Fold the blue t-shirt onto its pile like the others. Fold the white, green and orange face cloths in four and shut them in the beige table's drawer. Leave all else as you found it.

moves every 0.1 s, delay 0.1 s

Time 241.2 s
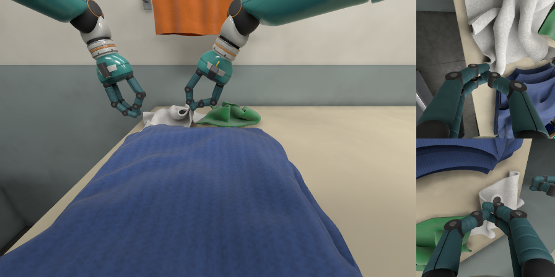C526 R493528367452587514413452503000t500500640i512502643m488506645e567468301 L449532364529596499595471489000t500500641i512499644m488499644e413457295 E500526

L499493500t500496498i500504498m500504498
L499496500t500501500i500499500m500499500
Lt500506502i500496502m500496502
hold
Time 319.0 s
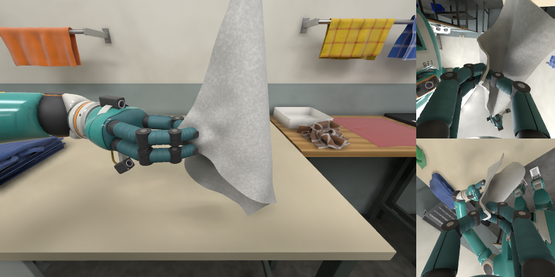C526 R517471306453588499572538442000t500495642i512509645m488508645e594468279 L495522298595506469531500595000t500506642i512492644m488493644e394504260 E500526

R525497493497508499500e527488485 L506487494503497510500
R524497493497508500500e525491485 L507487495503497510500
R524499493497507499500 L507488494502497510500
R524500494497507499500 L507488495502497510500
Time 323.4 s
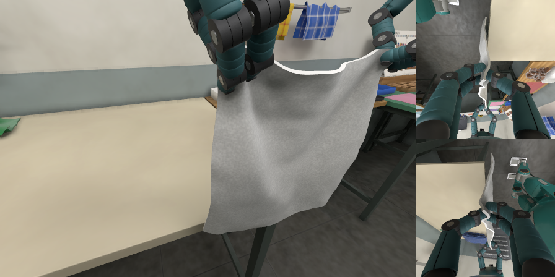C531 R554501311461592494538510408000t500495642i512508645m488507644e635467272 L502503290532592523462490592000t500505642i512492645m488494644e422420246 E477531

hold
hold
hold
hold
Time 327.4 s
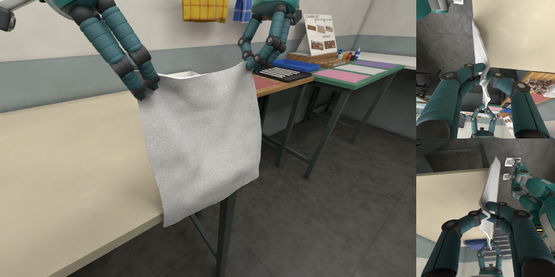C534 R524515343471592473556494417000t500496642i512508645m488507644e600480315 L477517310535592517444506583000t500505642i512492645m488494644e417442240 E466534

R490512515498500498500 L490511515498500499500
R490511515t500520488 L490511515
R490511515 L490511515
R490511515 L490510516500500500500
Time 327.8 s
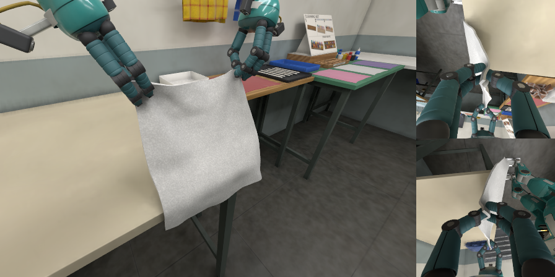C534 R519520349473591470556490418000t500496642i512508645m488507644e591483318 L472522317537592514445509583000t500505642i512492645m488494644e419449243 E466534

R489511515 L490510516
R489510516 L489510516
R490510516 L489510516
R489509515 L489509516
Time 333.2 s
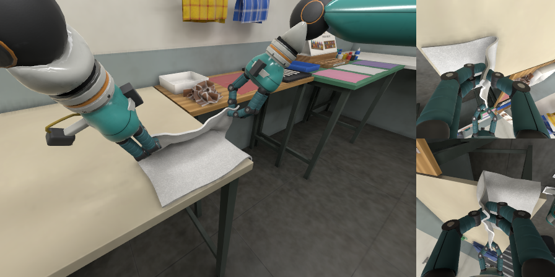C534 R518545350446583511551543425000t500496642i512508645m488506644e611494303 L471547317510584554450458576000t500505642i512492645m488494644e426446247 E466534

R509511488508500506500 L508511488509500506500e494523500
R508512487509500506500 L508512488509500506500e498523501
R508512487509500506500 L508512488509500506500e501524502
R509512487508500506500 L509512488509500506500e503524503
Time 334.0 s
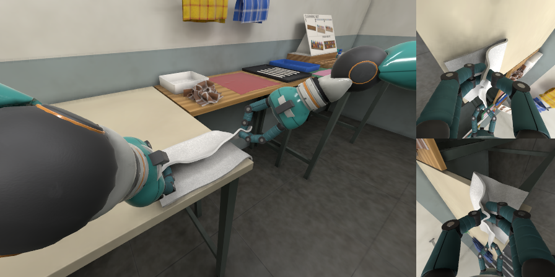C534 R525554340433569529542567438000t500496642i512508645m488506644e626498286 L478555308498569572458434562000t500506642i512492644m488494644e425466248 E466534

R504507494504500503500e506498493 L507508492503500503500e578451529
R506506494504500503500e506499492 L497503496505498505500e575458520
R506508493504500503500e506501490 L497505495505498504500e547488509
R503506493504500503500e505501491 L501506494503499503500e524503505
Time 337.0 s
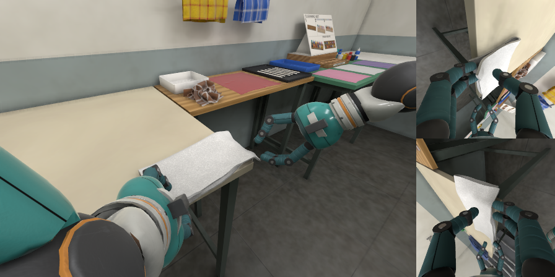C534 R535557328434569529542566437024t500479645i512520647m488520647e634484281 L486558294498569572458434562026t500521646i512476647m488480647e443457256 E466534

R507498492 L504498490e493505498
R507498492499499499500 L504498490499500500500e493506498
R506497493 L504497491e493505498
R504499496 L503498495
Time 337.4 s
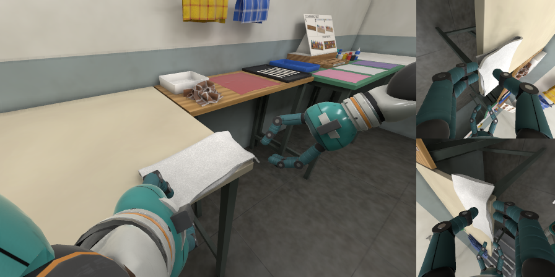C534 R538555324434570527543565437025t500478645i512521647m488521647e636480279 L488557290498570571458435563025t500522646i512479647m488480647e440459255 E466534

hold
hold
R500500500
hold
R500500500499501500500t500499500i500501500
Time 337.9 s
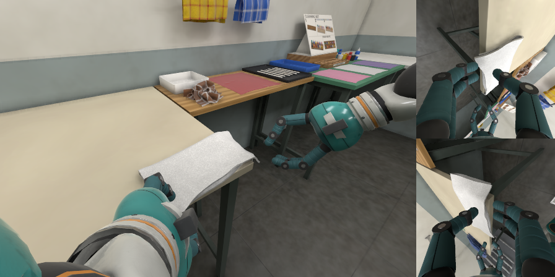C534 R539555323434570527543564437026t500478645i512521647m488521647e637478279 L489557288498570571457435563025t500521646i512479647m488480647e440460254 E466534

R502500501497502501500 L500498499499501500500e494499498
R504500502495502503500t500498500m500502500 L500495499498503500500e490497497
R505500503492503504500t500499500i500501500 L498492499497504500500e488492496
R505500504490504504500 L497490498497504501500e488490495
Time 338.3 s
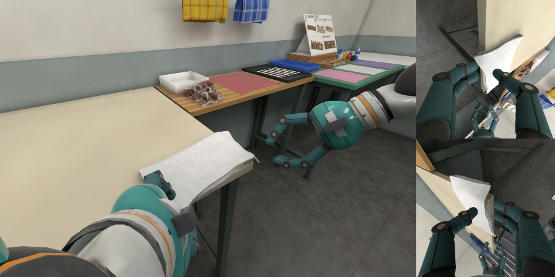C534 R540555324433570525539562432028t500477645i512522647m488522647e636475281 L489555288500572570459437566025t500522646i512479647m488480647e437459254 E466534

R504499505494503503500e487469522
R503499503e492482513 L500498500499501500500
R501500500499500500500e495492506
Re498495504
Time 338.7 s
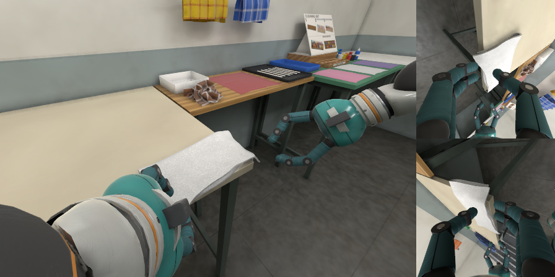C534 R542555325431569522535558426029t500477645i512522647m488523647e631463289 L488552287502574568462438569025t500522646i512479647m488480647e434457253 E466534

R500501499e498497503
Re499498502
R500501499e500500501
R500500499e500498502
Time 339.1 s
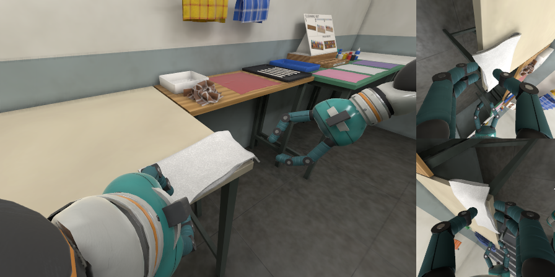C534 R542555325432570522535557426029t500477645i512522647m488523647e630462290 L488553287502574568462438569025t500522646i512479647m488480647e434456253 E466534

Re499499502
hold
hold
R501500501497501501500t500499500i500501500 L498497499499501500500
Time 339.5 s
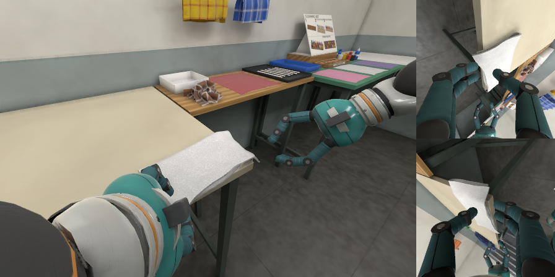C534 R542555325432570522535557426029t500477645i512522647m488523647e630461290 L488553287502574568462438569025t500522646i512479647m488480647e434456253 E466534

R504500503492503503500e495492506 L497493497498503501500e491492495
R507500505489505504500t500498500i500502500m500501500e496493504 L495490497497505501500e487490493
R510502504486506505500e495493505 L494490496496505501500e486488492
R509501504485506506500t500498500i500502500m500502500 L494490496496505501500e486488492
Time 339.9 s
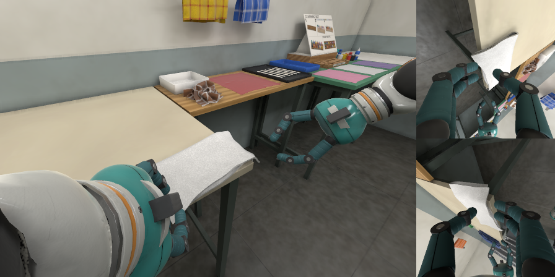C534 R544555326429569518529551419031t500475645i512523647m488523647e628459292 L486550286504576565466440573025t500522646i512479647m488480647e431453251 E466534

R507499505487506505500 L494490496496505501500e487487491
R506501504488506505500t500498500i500502500m500502500 L493492495496505501500e488487491
R506500504488505505500 L492491494496505501500e491484491
R505501503488505505500t500498500i500502500m500502500 L491492494496505501500e493482492
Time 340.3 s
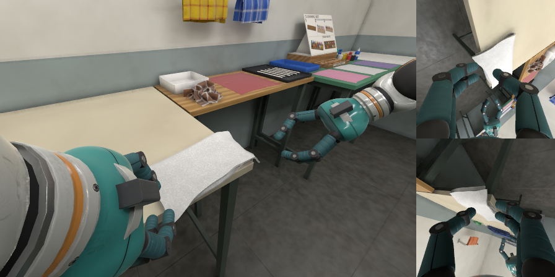C534 R547555328425565512517535408035t500473646i512525647m488525647e627457294 L483546284508580560473444578025t500522646i512479647m488480647e425448247 E466534

R504501503488505505500 L491493495496505501500
R504501503488505505500t500498500i500502500m500502500 L491493495496505501500
R504500503489506505500 L491493494496504501500
R503500502488506505500m500502500 L492495495497503500500e491491491
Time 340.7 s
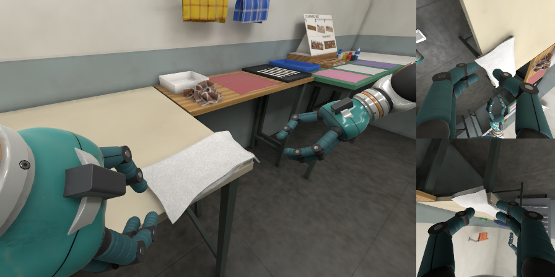C534 R549555330421561506507519402038t500471646i512527647m488527647e626459295 L479542281511583554480449583025t500522646i512479647m488480647e422440243 E466534

R502500502488505504500 L493497496498502500500e491495492
R501501502488504504500i500501500 L494498497498501500500
R500501502487504504500 L494497497
R500502502487504503500t500499500 L493498498499500499500
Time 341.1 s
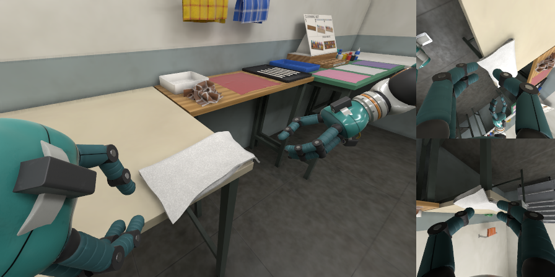C534 R549555330417556501499500400040t500471646i512528647m488528647e626461296 L476541280512585551483451586025t500522646i512479647m488480647e419437240 E466534

R500501502487504503500 L493498498e490500493
R500501502487504503500 L492498499e490501493
R500502503487504503500 L492498499
R500502504487504504500 L492497499499500500500
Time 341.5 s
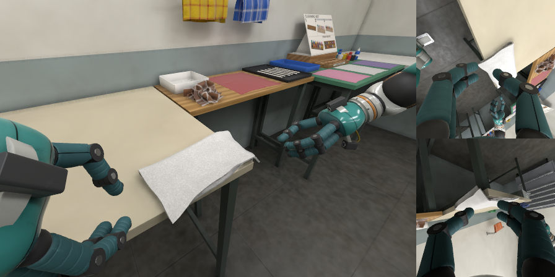C534 R549555331415552496493480402041t500470646i512529647m488528647e624464297 L473540279513585550482452586025t500522646i512479647m488480647e416436237 E466534

R499503504487504504500 L491498499e491499491
R499502504488504503500t500499500i500501500m500501500 L490498499499500499500e487502489
R499502504488504503500 L490498499e488502489
R498503504487504504500m500502500 L490498500e489501489
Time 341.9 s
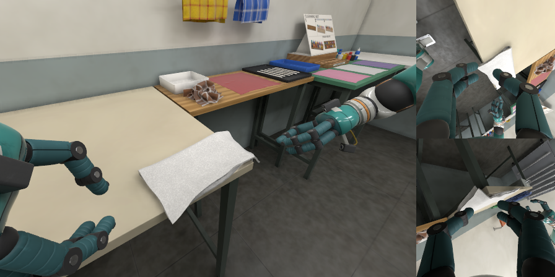C534 R549556333411546492488461409042t500470646i512529647m488529647e623469299 L469539278514586549482453587025t500522646i512479647m488480647e411436233 E466534

R498503504487504504500i500501500 L489498500e490500489
R499504504487504503500t500499500 L489499500499500499500e491499490
R498504505487504503500 L488499500
R497503505487504503500 L487497501
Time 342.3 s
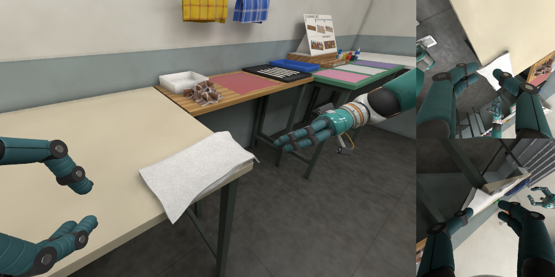C534 R548558334408539489486443419044t500469646i512530647m488530647e621475300 L464539278514586548481454587025t500522646i512479647m488480647e407436228 E466534

R498503505488504503500 L487498501499500500500
R498504505488505504500t500499500i500501500 L487499500499500499500e492499489
R497505506487505504500 L487498501e489502487
R497504506487504503500m500501500 L486498501e492499489
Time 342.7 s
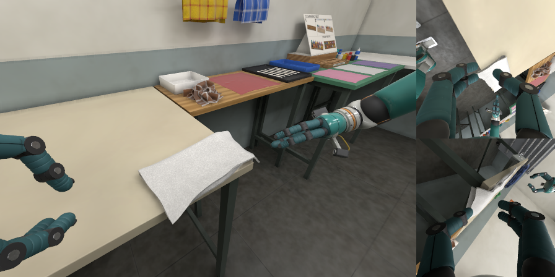C534 R547559337406531488484427433045t500468646i512530647m488530647e618480302 L458538278515587548481455587025t500522646i512479647m488480647e404435224 E466534

R497503505487504503500i500501500 L486499501499500500500e496495491
R497504505487504503500t500499500 L486499501e497494492
R497505506487504504500 L486498501499500499500e496495491
R497505506488504504500i500501500m500501500 L485499501e495497491
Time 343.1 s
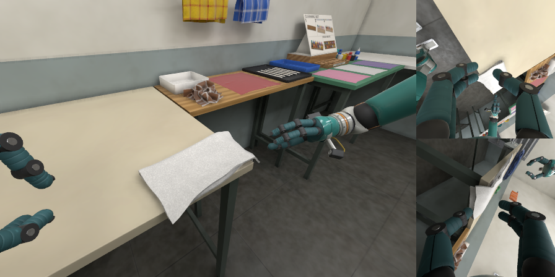C534 R546561339404524489484415450046t500468646i512531647m488531647e615486303 L452537279515587547481456588025t500522646i512479647m488480647e401433220 E466534

R496504506488504503500 L485499501
R496504506487504503500i500501500 L485499501
R496505505487505503500 L484499501499500500500e497497491
R497505505487505503500 L484499501499500499500e497497491
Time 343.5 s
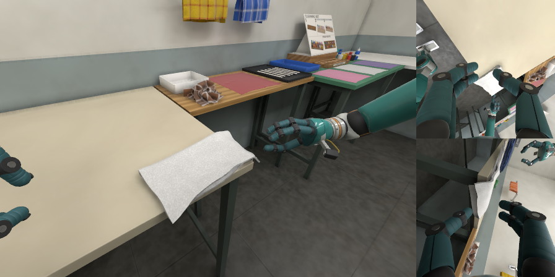C534 R544562342402517491487406469047t500467646i512532647m488532647e611492304 L445537279516587546481457588025t500522646i512479647m488480647e400432216 E466534

R497505506487504504500 L484500501e497497493
R496505505488503503500t500499500i500501500m500501500 L486500501e497499494
R496503505491503502500 L488499501499500500500e498499494
R498501504494503502500 L491498502e499498495
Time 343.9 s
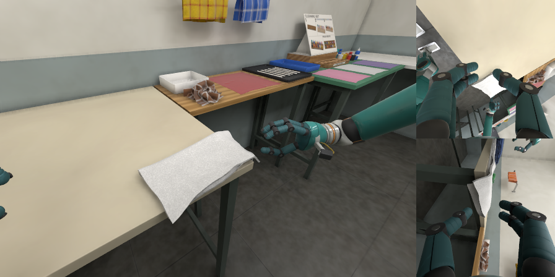C534 R542564345401511494490401488048t500467646i512532647m488532647e608498304 L439536279517588545480458589025t500522646i512479647m488480647e398431212 E466534

R499503501495502502500 L494501500e498501498
R500502501496501501500 L496501500e498502498
hold
R499499501
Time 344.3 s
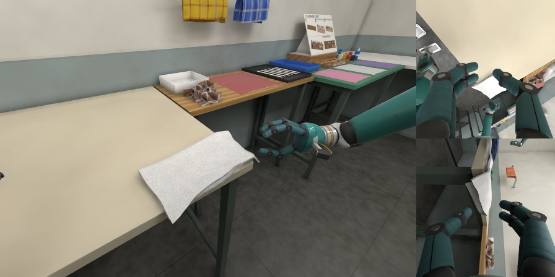C534 R542565345400508496492400495049t500466646i512532647m488532647e606501303 L436537279517588544480459589025t500522646i512479647m488480647e397431211 E466534

hold
hold
R498502500500500501500t500498500i500502500m500502500
R495504500499500502500t500496500i500504500m500504500
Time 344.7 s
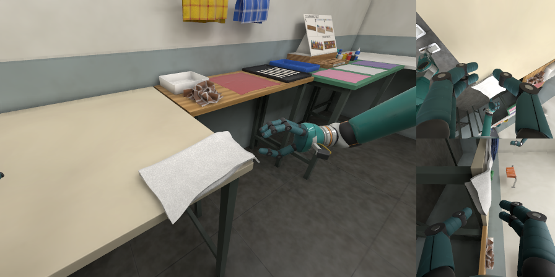C534 R542565345400508496492400495049t500466646i512533647m488532647e606501303 L436537279517588544480459589025t500522646i512479647m488480647e397431211 E466534

R491506500498500503500
R488507501498500503500t500497500i500503500m500503500
R487507500498500503500t500497500i500503500m500503500
R487506500497500504500t500497500i500503500m500503500
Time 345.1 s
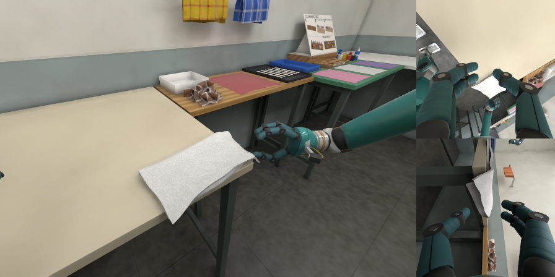C534 R537568346400504495496400497056t500463645i512536647m488536647e601506303 L436537279517588544480459589025t500522646i512479647m488480647e397431211 E466534

R486504500
R485501500499501501500
R485500500
R485501499500500500500
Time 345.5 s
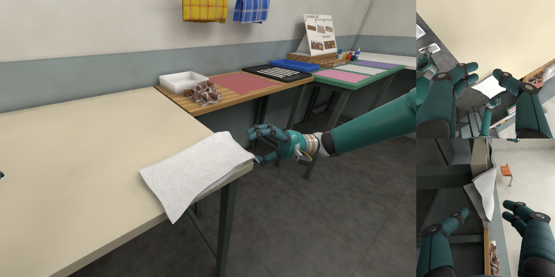C534 R531569346400500496500400500061t500460645i512538647m488538647e597510303 L436537279517588544480459589025t500522646i512479647m488480647e397431211 E466534

R487500499
R491500500
R494500500
R495500499
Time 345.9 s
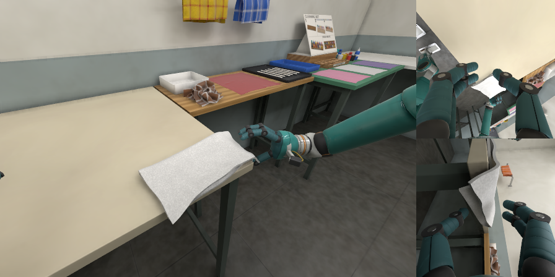C534 R526569345400500496500400500061t500460645i512538647m488538647e596510304 L436537279517588544480459589025t500522646i512479647m488480647e397431211 E466534

hold
hold
hold
R496499500t500501500i500499500m500499500
R493499499t500504500i500497500m500497500
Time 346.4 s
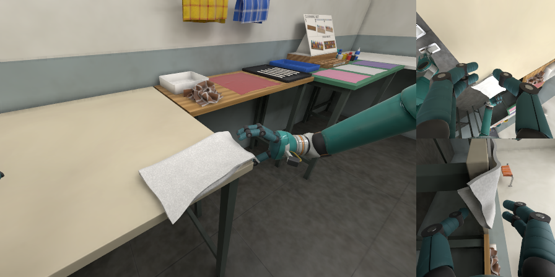C534 R525569345400500496500400500061t500460645i512538647m488538647e595510304 L436537279517588544480459589025t500522646i512479647m488480647e397431211 E466534

R494498499t500506499i500495499m500495499
R497498500t500503500i500497500m500497500
R499498500t500505499i500496499m500496499
R501498500t500512498i500491499m500490499
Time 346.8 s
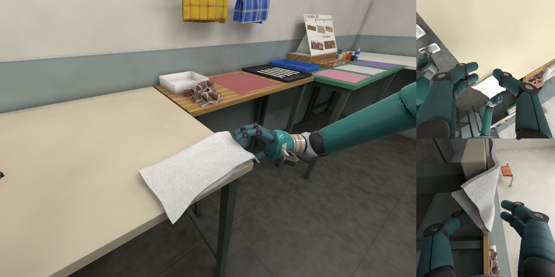C534 R523568345400500496500400500053t500465645i512535646m488535647e596509304 L436537279517588544480459589025t500522646i512479647m488480647e397431211 E466534

R502498501t500501500i500499500m500498500
R502498501t500509499i500492499m500492499
R502498501t500500502i500498501m500499501
R503498501t500504500i500496500m500496500
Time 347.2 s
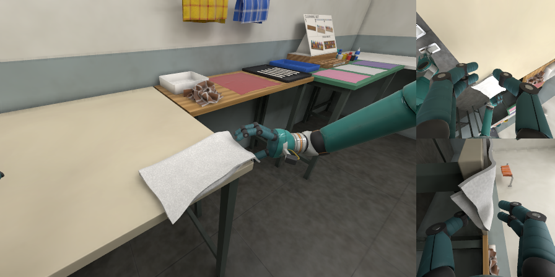C534 R524567345400500496500400500039t500472644i512529646m488528646e596508304 L436537279517588544480459589025t500522646i512479647m488480647e397431211 E466534

R503498501t500512497i500490498m500489498
R502498501t500503500i500496500m500495500
R501498500i500500501m500499500
R501498500t500504500i500496500m500497500
